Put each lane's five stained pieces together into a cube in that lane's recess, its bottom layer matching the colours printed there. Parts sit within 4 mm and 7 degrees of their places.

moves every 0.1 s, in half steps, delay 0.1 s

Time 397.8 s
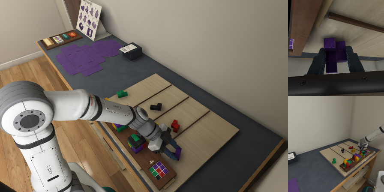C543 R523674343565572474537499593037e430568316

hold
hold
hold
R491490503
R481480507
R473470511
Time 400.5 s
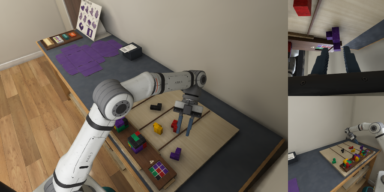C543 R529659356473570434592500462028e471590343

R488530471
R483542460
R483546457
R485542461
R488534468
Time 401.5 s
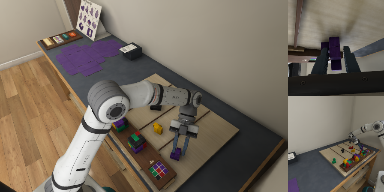C543 R524673342473570434592500462028e469587338

R498500499500498500482
hold
hold
hold
hold
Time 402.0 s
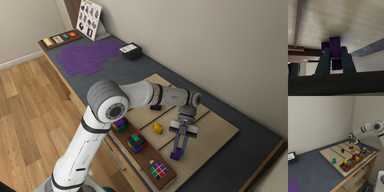C543 R523673342474570434593500463018e469587338

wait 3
R500484500
R500466500501500498500
R498448499507496497500
R495444497513492494500
R488460492527482492500
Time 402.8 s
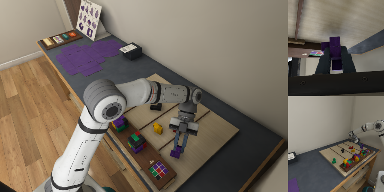C543 R523666342476573436593500464018e463582335

R482484488541470489500
R475498483558460488500
R472504481572454490500
R470506480575452495500
R471506483575452500500
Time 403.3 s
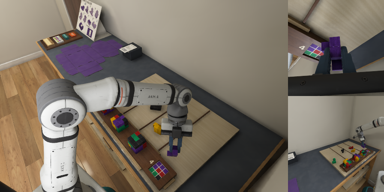C543 R517663338498596474600501496018e438569315

R472506484572452507500
R473504482568454514500
R473506482568452521500
R472506484567452526500
R476504486562456527500
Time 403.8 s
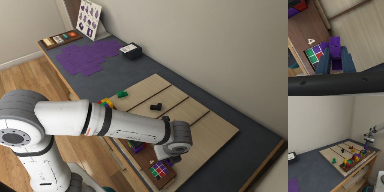C543 R510664334484593534592502538018e437569307

R479504488550462526500
R485504490534472521500
R490502493520482513500
R494500498508492506500
hold
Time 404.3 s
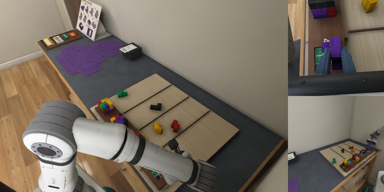C543 R506665331457571556580500561018e452573304

R500500500499500502500
hold
hold
R498506499
R497514501
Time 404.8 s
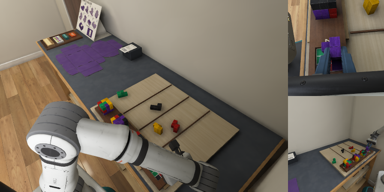C543 R506665331457571555579501561018e452573304

R497518501
R498520499
R500518500
R502512501
R502506501
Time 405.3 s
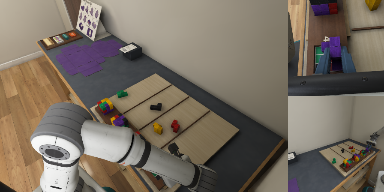C543 R505670331457571555579501561018e454574304

hold
hold
R500500500500500500510
R500500500500500500506
hold
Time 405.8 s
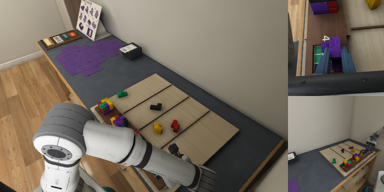C543 R505671331457571556579501561026e455574304

hold
R500498500
R500484500
R500468500
R500448500
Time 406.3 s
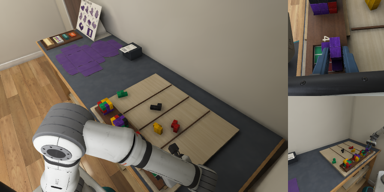C543 R505669331457571556579501561024e453573304

R501440503498502503504
R502454508488508511500
R504478515477516520500
R511494524464528532500
R512498529453538538500
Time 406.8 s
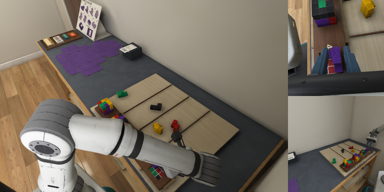C543 R506658333454573551583516553028e451572306

R513500535443546539500
R513500538437550537500
R515500539435554536500
R515500539433556532500
R515500539433558525500
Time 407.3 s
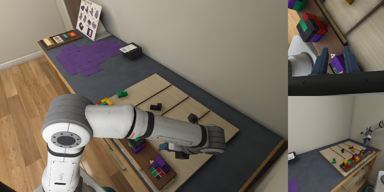C543 R510658343446578531581558493028e457575313

R513500538432558519500
R513500538432560515500
R513500538433562510500
R514500536433564506500
R514500536434564502500
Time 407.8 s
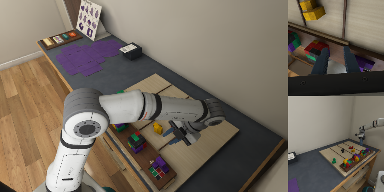C543 R514658353445583510549541423028e462578321

R513500538435566497500
R513500538435566493500
R513500535437568489500
R514500536440568486500
R513500535440568482500
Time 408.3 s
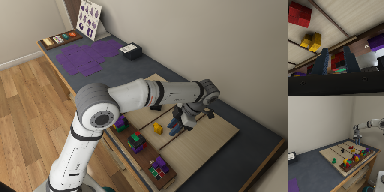C543 R517658362450586490494485401028e465582330

R513500535442568478500
R513500535446570473500
R514500536448570470500
R512500537449570468500
R513500535451572465500
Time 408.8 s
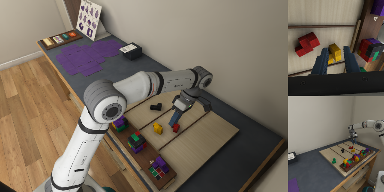C543 R521659372459587474434452442028e468587339

R513498535455572463500
R513498535456572461500
R513500535458570458500
R512502532461568457500
R510500528469560460500
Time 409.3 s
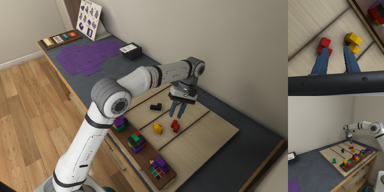C543 R524658381470587461405473513028e469592348

R509500523476550467500
R506504516483536474500
R503510509489522483500
R501516506496510492500
R499520502
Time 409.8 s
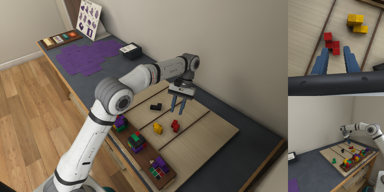C543 R526660386476586456412500548028e470594352

R500514500
hold
hold
R501524498
R501548498500502500500
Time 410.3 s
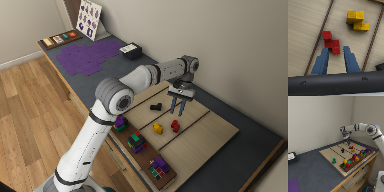C543 R526663386476586456412500548028e470595352

R501558498
R500552500
R500540500
R500530500
R500516500
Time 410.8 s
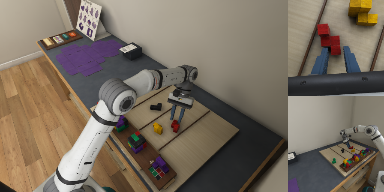C543 R526676386475586456413500549028e472597353

R500504500
hold
R500498500500500500482
hold
hold
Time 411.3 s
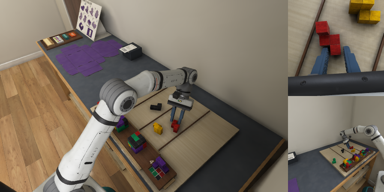C543 R526677386475586456413500549023e472598354

hold
hold
hold
R500484500
R500464500
R500436500
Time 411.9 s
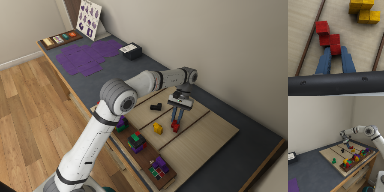C543 R526675386476586456413500549018e472597353

R499418497500498500500
R497420493501490503500
R494438487500480507500
R493464478500462514500
R491482467501444520500
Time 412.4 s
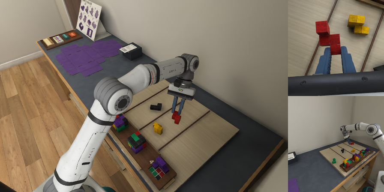C543 R526657384477586454408497539018e468592350

R488492456501428524500
R487492451499418531500
R486490450497414537500
R487492451493414539500
R487492451491414539500
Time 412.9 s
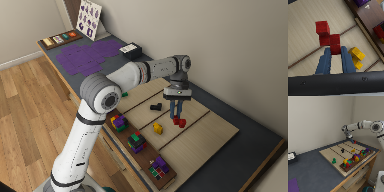C543 R523655372491581442408470473018e459584344

R486492452489416541500
R486490452487418544500
R486492452483418547500
R486492452481420547500
R486492452478422548500
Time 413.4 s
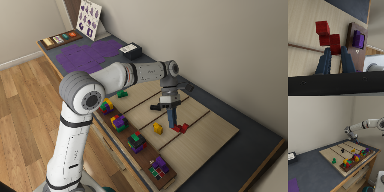C543 R519653360508573433468438428018e449577337

R486492452477422549500
R488492453474424550500
R488490453471426550500
R488492453468428551500
R486492452467430553500
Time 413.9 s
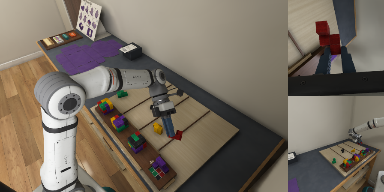C543 R516651347526565428546426450018e439572329

R486492452464430553500
R488492453462432554500
R487492455460432553500
R488492453457434553500
R486492452457436550500
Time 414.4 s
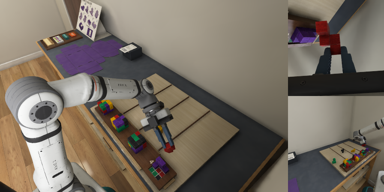C543 R512649335542557429588455516018e429568318

R487494458460446545500
R489496466464456539500
R494500477472468527500
R496506485483480515500
R497514493493490507500
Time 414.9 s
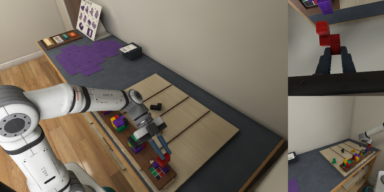C543 R510648326552551431580497559018e422567311

R499520497
R500514500
hold
hold
R500500500
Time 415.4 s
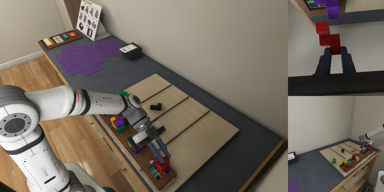C543 R510651325553551432579500561018e423567312

R500502500
R502510501
R502518501
R502526501
R500530500
R499532502
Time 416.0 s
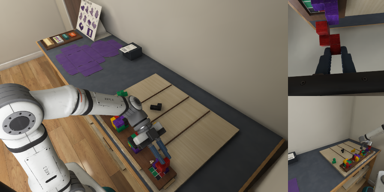C543 R510655326553551432579500561018e426567315

R499530502
R499524502
R500518500
R501512498
R501510498
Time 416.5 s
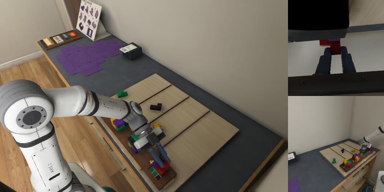C543 R510662326553551432579500561018e429568318

hold
hold
hold
R500502500500500500510
R500502500500500500507
hold
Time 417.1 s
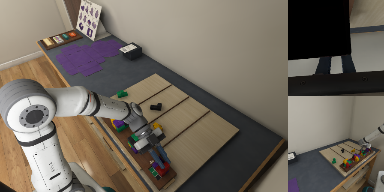C543 R510662326553550432579500561018e430568319

R501502498502500501500
hold
R500500500
R496496507
R490490515
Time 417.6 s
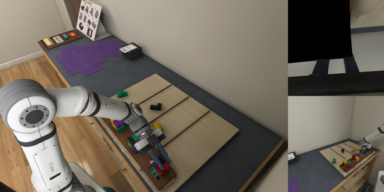C543 R510663326553551432579500561025e430568319

R484478520
R484468520
R484468523499500504503
R484480530501498510500
R478492550499496519500
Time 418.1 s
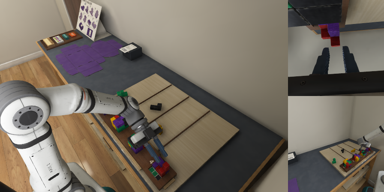C543 R506656331552552432579502562028e426567317

R467498574502496530500
R455500600504494541500
R447500619507494550500
R442500630509492559500
R442502634513490564500
